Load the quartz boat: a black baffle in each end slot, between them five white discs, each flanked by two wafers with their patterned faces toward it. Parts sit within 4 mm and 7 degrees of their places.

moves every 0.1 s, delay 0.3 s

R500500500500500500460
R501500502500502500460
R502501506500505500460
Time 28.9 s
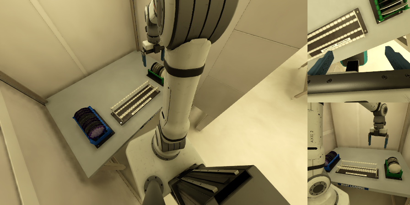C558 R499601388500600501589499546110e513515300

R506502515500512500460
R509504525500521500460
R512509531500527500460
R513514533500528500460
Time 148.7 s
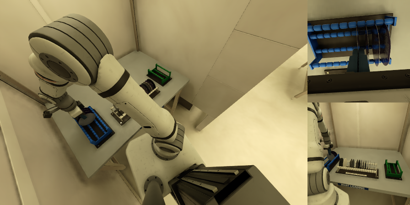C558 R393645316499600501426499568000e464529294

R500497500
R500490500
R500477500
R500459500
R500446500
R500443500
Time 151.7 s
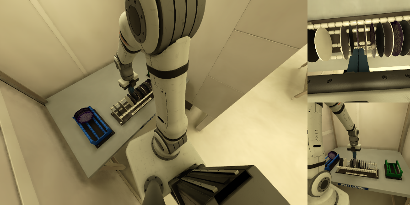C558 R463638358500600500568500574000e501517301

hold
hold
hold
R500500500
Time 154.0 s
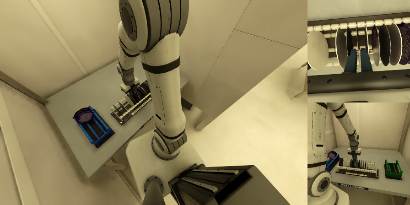C558 R463645358500600500568500574008e499518305

R492466495500495500500
R480469490500488500500
R468478483500480500500
R457487478500474500500
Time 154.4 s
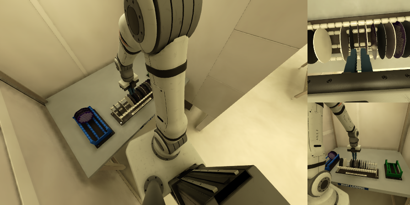C558 R461634357499600501566500575008e503516298

R452494475500470500500
R449499473499468500500
R448500473499468500500
R449501473500468500500
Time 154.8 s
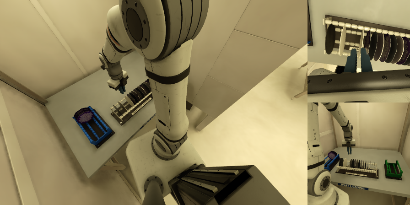C558 R446628349500600501537499593008e500516295

R449501473500468501500
R449501473499468501500
R448500473499469501500
R448500473500469501500
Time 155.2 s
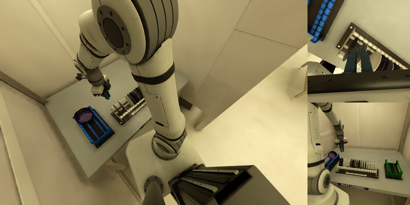C558 R425628338500600501493499600008e490518295

R449502473500469501500
R451506474500469501500
R457512478500473500500
R469520484500481501500
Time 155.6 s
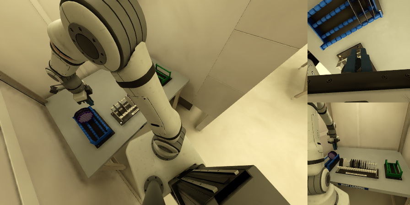C558 R404628327500600501450499587008e478522295

R482527490499489501500
R493529496499495501500
R498527499
R500521500
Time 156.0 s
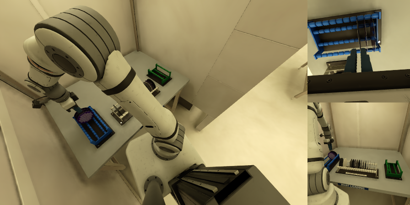C558 R390635320499600501427499569008e466528295

R500515500
R500508500
hold
hold
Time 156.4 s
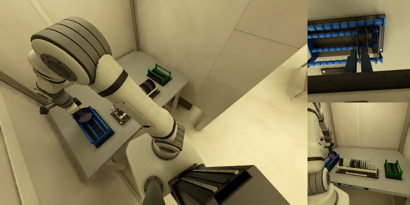C558 R389644319499600500426499568008e462531296

R500500500
hold
hold
R500500500500500500492
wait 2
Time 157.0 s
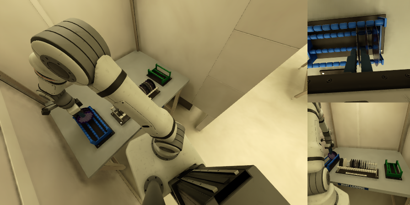C558 R389645319499600500426499568008e461531296

hold
hold
hold
R500497500
